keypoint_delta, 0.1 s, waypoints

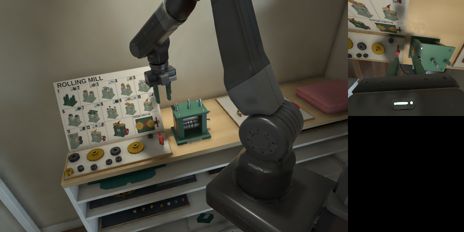R -80 434 783, 0 100 0, 90 0 44, 37. Camera 629, -5 55 83, 100 9 0

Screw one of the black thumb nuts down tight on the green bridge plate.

R455569495502501495495501508
